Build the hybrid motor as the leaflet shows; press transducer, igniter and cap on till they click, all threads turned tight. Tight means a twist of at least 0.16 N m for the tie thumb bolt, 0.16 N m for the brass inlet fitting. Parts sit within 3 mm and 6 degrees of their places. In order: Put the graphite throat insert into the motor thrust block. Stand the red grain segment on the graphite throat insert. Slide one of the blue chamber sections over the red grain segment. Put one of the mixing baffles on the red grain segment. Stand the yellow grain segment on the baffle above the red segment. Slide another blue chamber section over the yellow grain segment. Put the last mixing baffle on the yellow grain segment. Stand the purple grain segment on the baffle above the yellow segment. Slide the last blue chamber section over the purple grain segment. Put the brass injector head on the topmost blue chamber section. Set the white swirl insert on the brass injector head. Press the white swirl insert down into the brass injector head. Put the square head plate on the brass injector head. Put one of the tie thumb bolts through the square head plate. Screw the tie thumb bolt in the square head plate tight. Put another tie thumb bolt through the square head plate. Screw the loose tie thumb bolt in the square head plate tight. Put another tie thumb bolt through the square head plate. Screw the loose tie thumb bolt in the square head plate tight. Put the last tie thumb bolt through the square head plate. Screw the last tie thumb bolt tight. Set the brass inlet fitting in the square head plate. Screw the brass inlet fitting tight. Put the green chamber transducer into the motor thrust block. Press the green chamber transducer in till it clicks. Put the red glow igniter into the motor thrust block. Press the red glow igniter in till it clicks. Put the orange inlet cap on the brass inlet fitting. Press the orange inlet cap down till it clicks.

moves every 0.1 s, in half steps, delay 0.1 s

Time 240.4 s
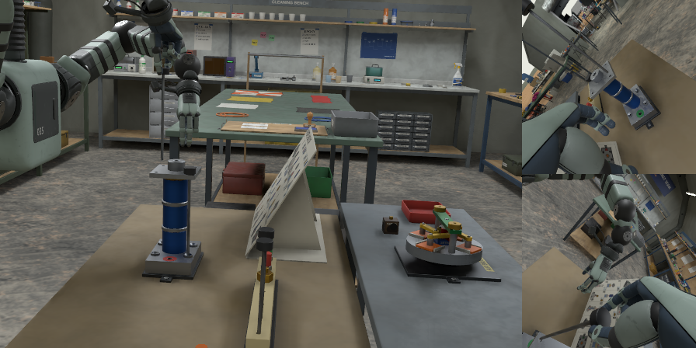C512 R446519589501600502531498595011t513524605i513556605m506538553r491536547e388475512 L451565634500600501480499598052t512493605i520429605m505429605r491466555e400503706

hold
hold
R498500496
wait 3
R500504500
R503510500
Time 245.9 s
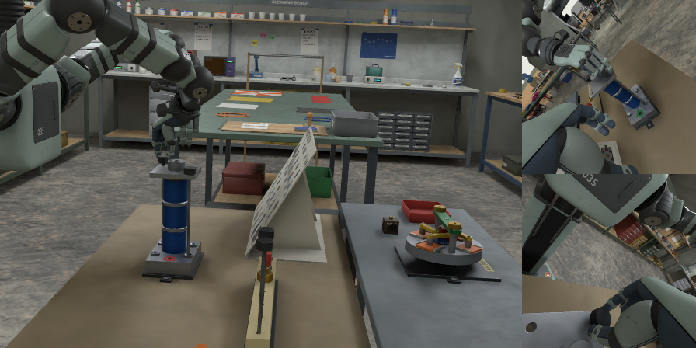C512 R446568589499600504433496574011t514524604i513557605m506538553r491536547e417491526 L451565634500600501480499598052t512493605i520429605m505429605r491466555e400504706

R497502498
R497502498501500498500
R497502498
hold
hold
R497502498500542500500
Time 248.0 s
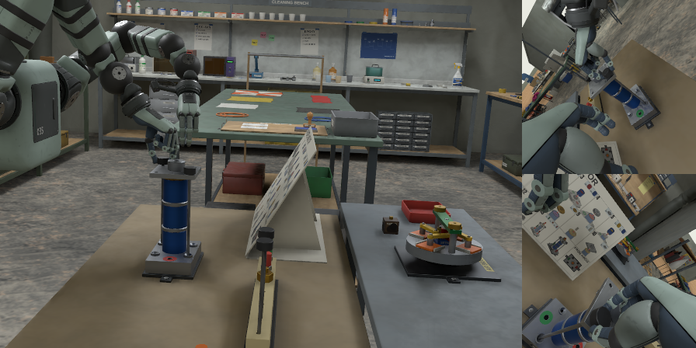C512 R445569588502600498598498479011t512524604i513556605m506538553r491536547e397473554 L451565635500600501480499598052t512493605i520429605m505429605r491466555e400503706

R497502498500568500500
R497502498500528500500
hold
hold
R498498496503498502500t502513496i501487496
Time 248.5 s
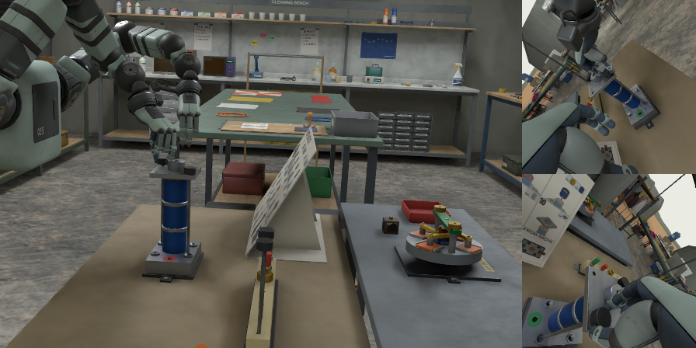C512 R445569589501600497577498436011t512524604i513556605m506538553r491536547e399478565 L451565634500600501480499598052t512493605i520429605m505429605r491466555e400503706

R500494497506488502500t500505499i500495499
R500494497506454502500t499500500i500501500
R498496499502416501500t499500500
R497496498502396501500t500500499i501501500e512488392
R498498496502394501500i501501500
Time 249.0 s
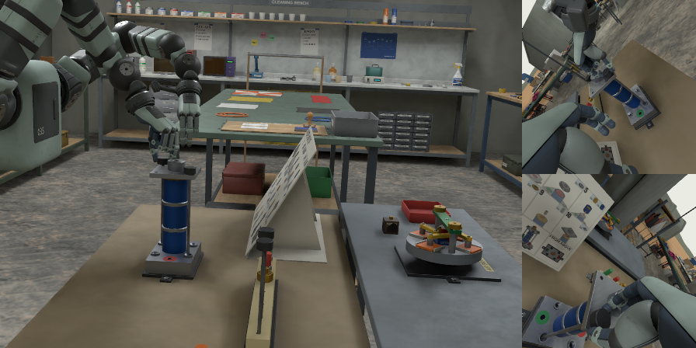C512 R446568589499600500593501464014t512522605i513558605m506538553r491536547e399475555 L451565635500600501480499598052t512493605i520429605m505429605r491466555e400503706

R500500497503396500500t500498500i501502500
R498500499501396498500t500497500i500503500
R498498499500396500500i500502500
R498498499500394500500t500497500i499500500m500499502r500499502e525566385
R498498499501392498500m500499505r500499504
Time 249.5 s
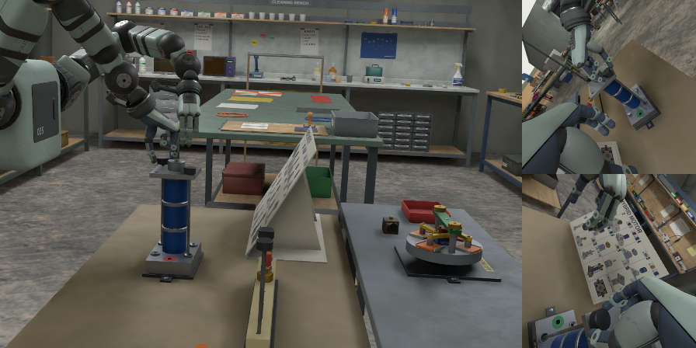C512 R446568589499600501588500547017t512520604i514561605m506538553r491536547e404481521 L451565634500600501480499598052t512493605i520429605m505429605r491466555e400503706

R497500498500392497500m500498506r501498505
R498500499500392497500t501500500m500499506r501499505
R497498500500392500500m499500505r500499504
R497498500500392500500r500500503
R497500500500394500500
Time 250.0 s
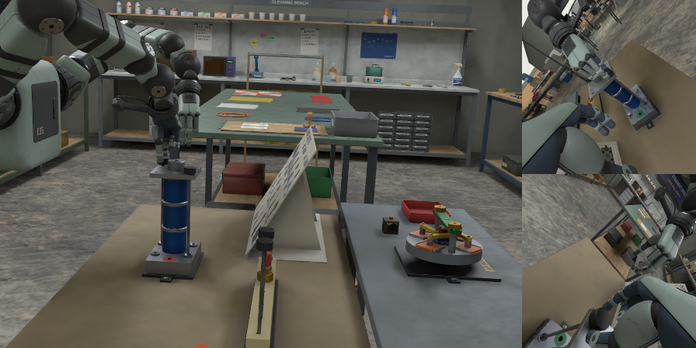C512 R446568588500600501511499599018t512518604i513560605m506536559r492534553e410492510 L451565634500600501480499598052t512493605i520429605m505429605r491466555e400503706

R497500500500394500500m500500501
R496500499500392500500
R496500499500392500500
R496498499500394500500
R496498499500394500500
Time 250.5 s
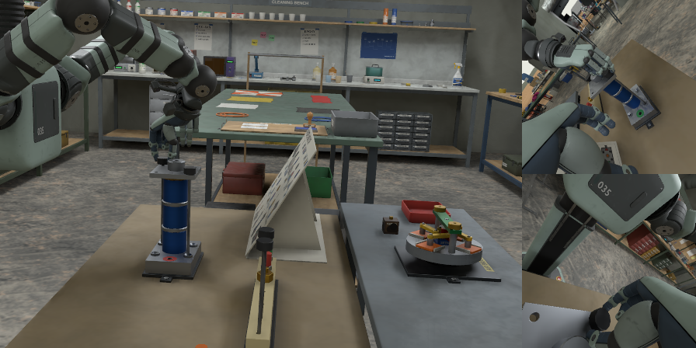C512 R446568589500600501417499556018t513518604i513560605m505536562r492534555e418491533 L451565634500600501480499598052t512493605i520429605m505429605r491466555e400503706

R496498499498394499500
R497498498498394499500
R495498496500422500500
R495500496500464500500
R498500496500492500500
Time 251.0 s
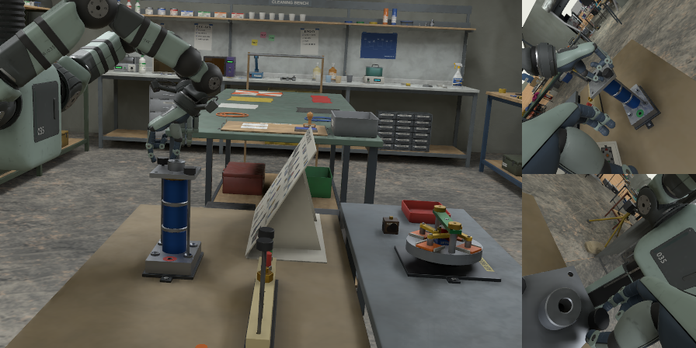C512 R446568589500600501405500470018t513518604i513560605m505536562r492534555e413488563 L451565635500600501480499598052t512493605i520429605m505429605r491466555e400503706

hold
hold
hold
hold
hold
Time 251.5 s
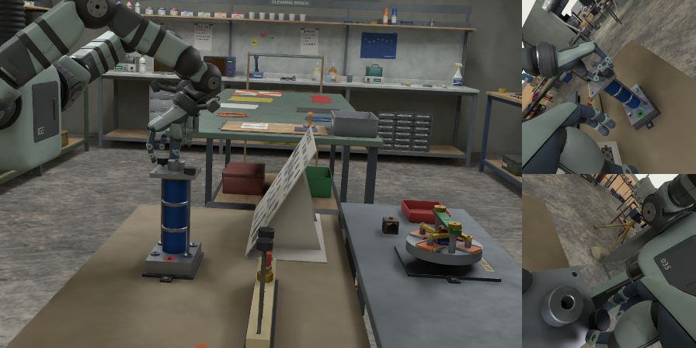C512 R446568589500600500406500466018t513518604i513560605m505536562r492534555e413488564 L452565634500600501480499598052t512493605i520429605m505429605r491466555e400503706

R494500498
hold
R497498498
hold
hold
R500498497500502500500t500503500i500497500
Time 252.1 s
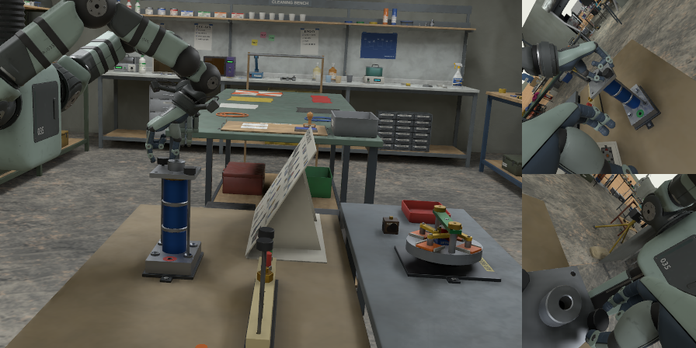C512 R445568589500600500406500466018t513518604i513560605m505536562r492534555e413488564 L451565634500600501480499598052t512493605i520429605m505429605r491466555e400503706

R502498497500506500500t500505500i500495500
R500500497502508501500
R498500499503508500500t500504500
R498500499501508498500i500496499
R497500498500514500500t501510498i501488497m500500498r500500499
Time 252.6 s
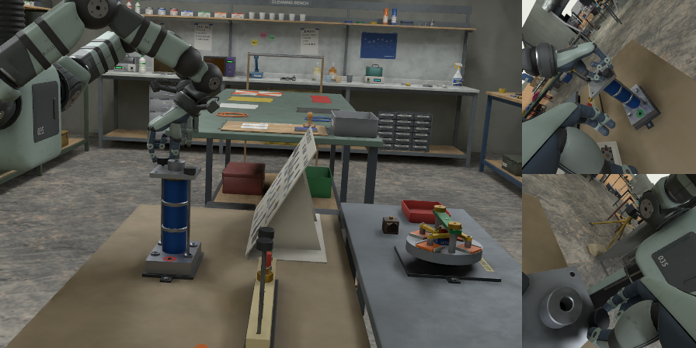C512 R446568589499600501404500471013t513522604i513558606m505536562r492534555e414489562 L451565634500600501480499598052t512493605i520429605m505429605r491466555e400503706

R497500498500544500500t502516495i503481494m500500497r500500497
R498500499500580500500t502519494i503480493
R500500497500598500500t502520493i502480493m500500497
R498498496500602500500i502480493r500500498
R500498497500602500500t503519494m500500497r500500498e496504395
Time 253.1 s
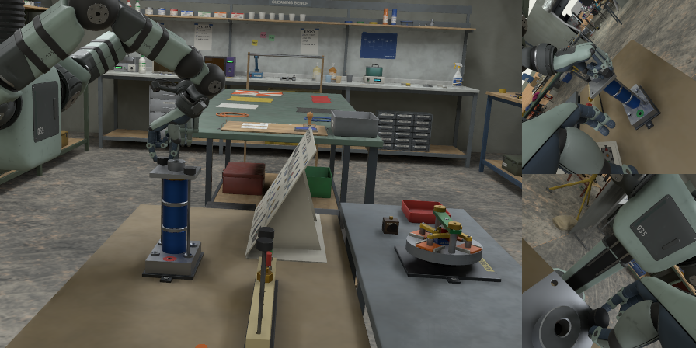C512 R446568589500600501402500521010t512523604i513556605m505536559r492534552e418490546 L451565634500600501480499598052t512493605i520429605m505429605r491466555e400503706

R498498499500602500500r500500498
R498498499501602498500
R498500499501602498500t504519494m500500498r500500498
R498500499500602500500
R498498499500602500500
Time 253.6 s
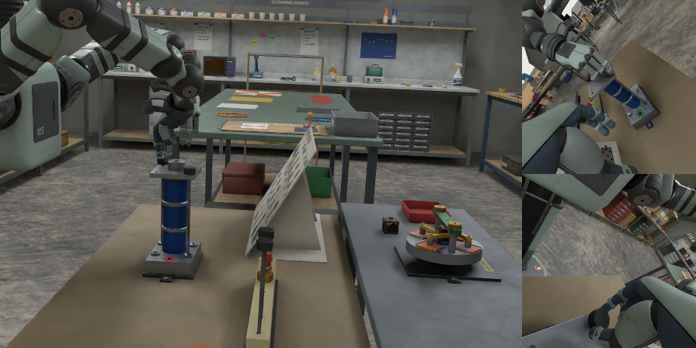C512 R446568589500600501459499591010t511523604i514555605m505536556r492534550e413489520 L451565634500600501480499598052t512493605i520429605m505429605r491466555e400504706

R498500499500602500500t505519494m500501498r500501498e467490461
R498500499500602500500
R498500499500602500500
R498500499500602500500e480464538
R498500499500602500500r500501500
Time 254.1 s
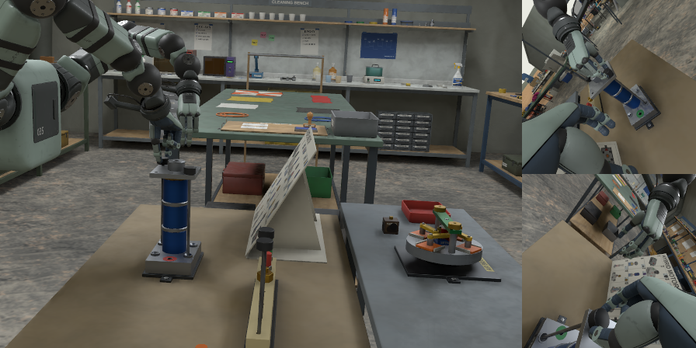C512 R446568589499600501549500587011t512523604i514555605m505537553r492535547e404484514 L451565634500600501480499598052t512493605i520429605m505429605r491466555e400504706

R497500500500602500500
R497500500498602499500
R497500500500602500500
R498500499501604498500e481486630
R498500499501604498500
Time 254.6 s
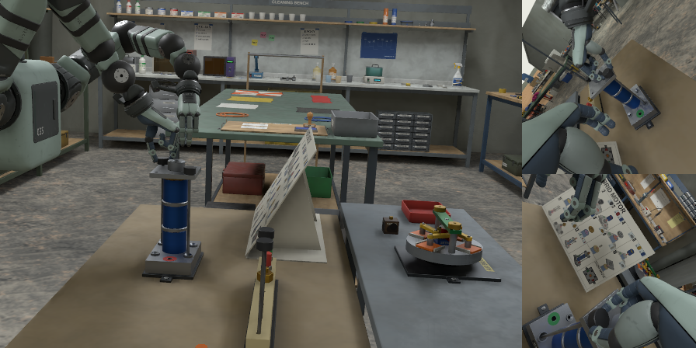C512 R446568589499600500599501514011t512523604i514555605m505537553r492536547e397473541 L451565634500600501480499598052t512493605i520429605m505429605r491466555e400503706

R498500499500604500500t505520493e518526593
R498500499502596501500e535538569
R498500499503562500500
hold
hold
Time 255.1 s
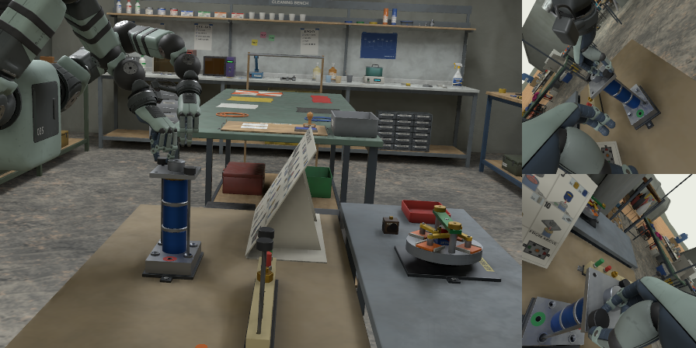C512 R446568588500600501577500437011t512523604i514555605m505537553r492536547e400477562 L452565634500600501480499598052t512493605i520429605m505429605r491466555e400503706

hold
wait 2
R500500500
R501500498
Rt506520493i502482493
hold
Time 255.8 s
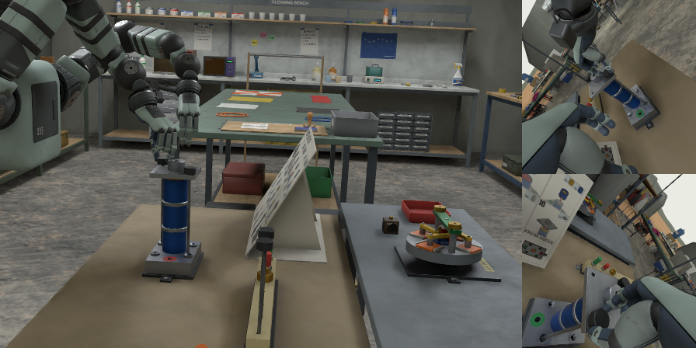C512 R446568588500600501577501436011t512523604i514555605m505537553r492536547e400477563 L451565634500600501480499598052t512493605i520429605m505429605r491466555e400503706

hold
R500500500500498500500t503511497i501491497
R500500500500488500500t499500500i500501500
R500500500500452500500
R500500497500416500500t500499500i500501500
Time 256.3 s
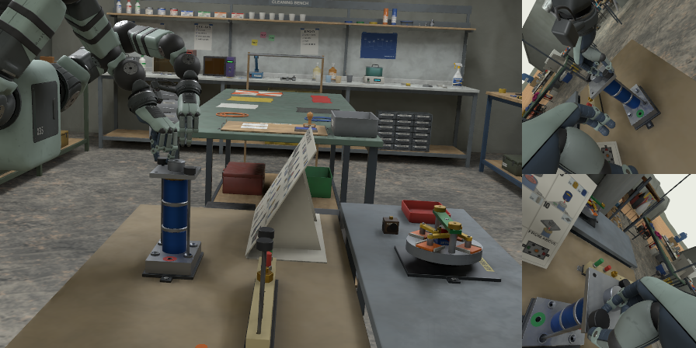C512 R446568589500600500581500442013t512521604i513556605m505537553r492536547e400477562 L451565634500600501480499598052t512493605i520429605m505429605r491466555e400503706

R498500496500398500500e510488391
R497500495502394501500t500499500i500501500 L497498495
R498500496502396501500t500497499i501503500
R500498497500396500500
R498498499501396498500t500498500i500502500m500499502r500499502
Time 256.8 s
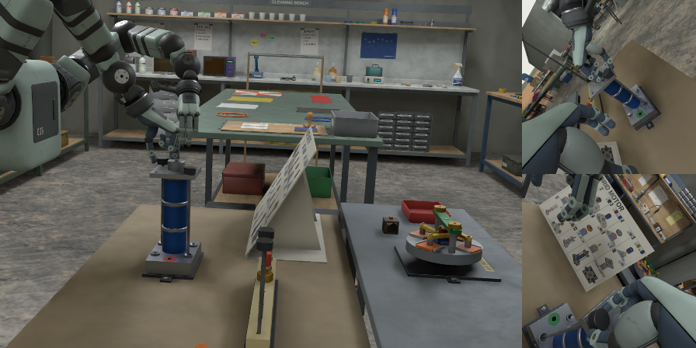C512 R446568588499600501596501529017t512519604i514558605m505537553r492536547e403476534 L451565634500600501480499598052t512493605i520429605m505429605r491466555e400503706

R497498500501398498500i499501500m500500505r500499504
R498498499500396500500t500500501i499501500m500499506r500498505
R498498499498394499500i499501500m500499506r500499505e525554449
R498500499501392498500t500501500m500500505r500499504
R498500499501392498500r500500503
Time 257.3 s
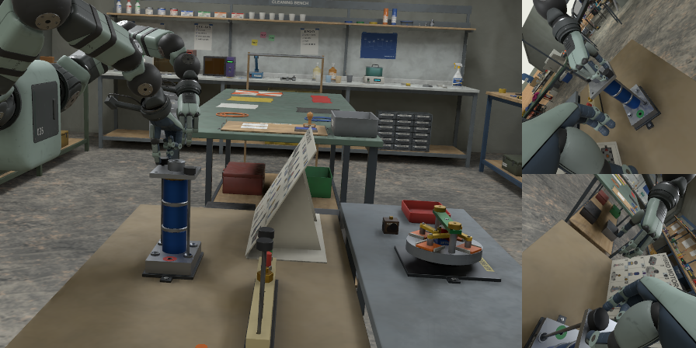C512 R446568588499600500532500595018t512517605i513560605m505536560r492534553e407490509 L451565634500600501480499598052t512493605i520429605m505429605r491466555e400504706

R498500499501392498500
R497498500498392499500
R494498501498392499500
R494498501500394500500
R496500499500394500500
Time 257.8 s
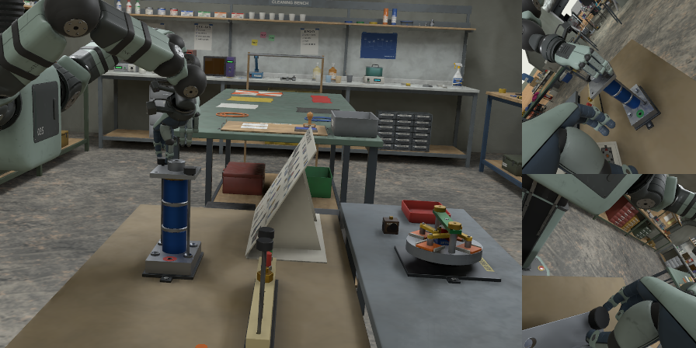C512 R446568588500600501439500579018t513518604i513560605m505537562r492534555e416492521 L451565634500600501480499598052t512493605i520429605m505429605r491466555e400503706

R497500498500394500500
R497498498500392500500
R496498499500392500500
R496498499500394500500
R495500496500418500500
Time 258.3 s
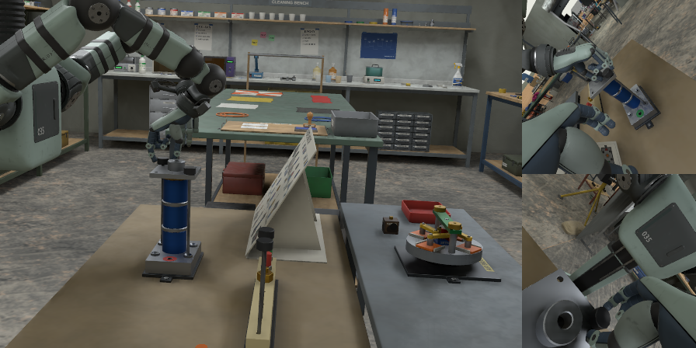C512 R446568589500600501400500493018t512518604i513561605m505537562r492534555e417489552 L451565634500600501480499598052t512493605i520429605m505429605r491466555e400503706

R495500496500458500500
hold
hold
hold
hold
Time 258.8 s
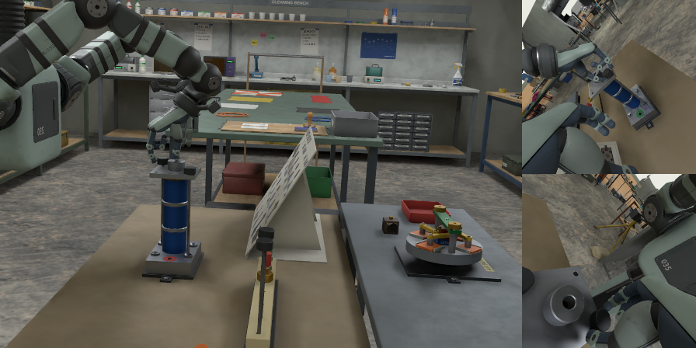C512 R446568588500600501406500466018t512518604i513561605m505537562r492534555e413489564 L451565634500600501480499598052t512493605i520429605m505429605r491466555e400503706

R497498500
R497498500498502499500t500502500i500498500
R496498499498504499500t500504500i500496500
R496498499498506499500t500504500
R497498498500508500500t500504500i500496500
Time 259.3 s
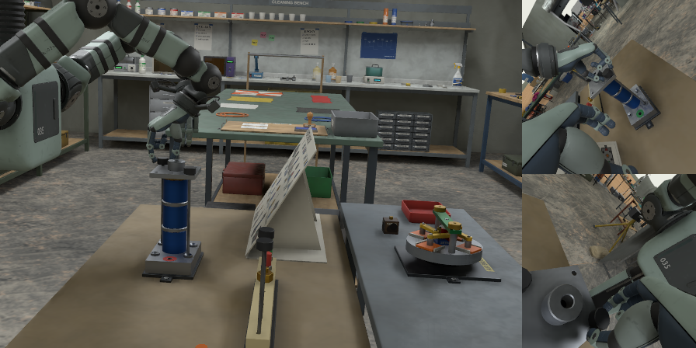C512 R446568589500600500405500468015t513521604i513559605m505537562r492534555e413489564 L451565634500600501480499598052t512493605i520429605m505429605r491466555e400503706

R498500499500508500500t500502500i500499500
R498500499500508500500t501506499i501494499
R497498498500522500500t502513496i502487496m500500497r500500498
R497500498501556498500t502518494i503480493
R497500498501588498500i502482494r500500497
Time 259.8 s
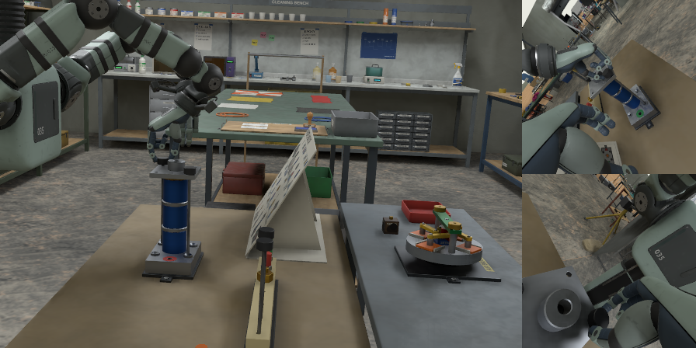C512 R446568589500600500402500482011t513523604i514556605m505537561r492534554e415489560 L451565635500600501480499598052t512493605i520429605m505429605r491466555e400503706

R498498496503600500500t502518494i502482494m500500497
R498498496502602501500r500500498e509508392
R498498499500602500500m500500497r500500498
R497498500500602500500m500500497r500500498
R497498498501602498500
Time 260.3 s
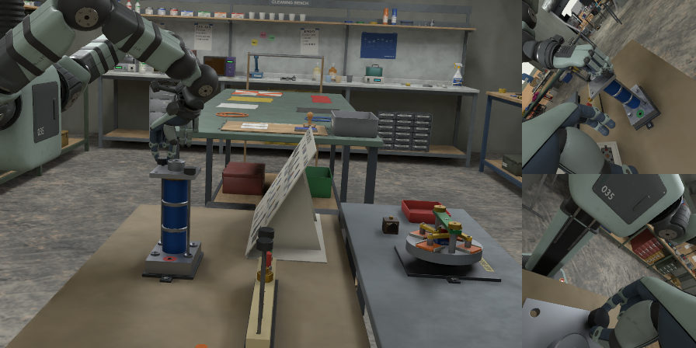C512 R446568589500600500420500560010t511524604i514556605m505537557r492534551e417490534 L451565634500600501480499598052t512493605i520429605m505429605r491466555e400504706

R497498498501602498500t504518494m500500498r500500498e471500418
R497498500500602500500
R497500500500602500500t505519494m500501498r500501498
R497500500501602498500
R497498500501602498500
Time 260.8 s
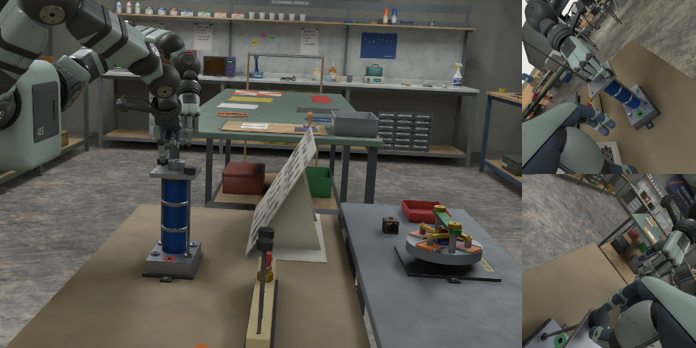C512 R446568589500600500511500599011t512524604i514555605m505537553r492535548e409488514 L451565634500600501480499598052t512493605i520429605m505429605r491466555e400504706

R497500500500602500500e478472518
R497500500500602500500t505519494r500501499
R497500500498600499500
R496500502498602499500e478448618
R496500502498604499500
